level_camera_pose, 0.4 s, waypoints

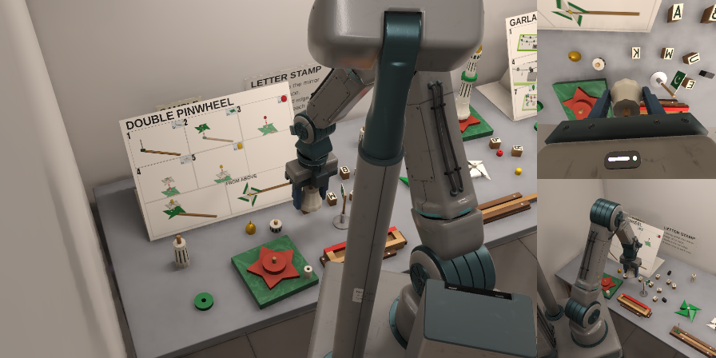R 88 1002 969, -1 100 0, 88 0 47, 56. Camera 1116, -1 70 72, 100 1 0
R522750492499600500588500547056

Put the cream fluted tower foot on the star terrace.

R507755467499600500588500547046
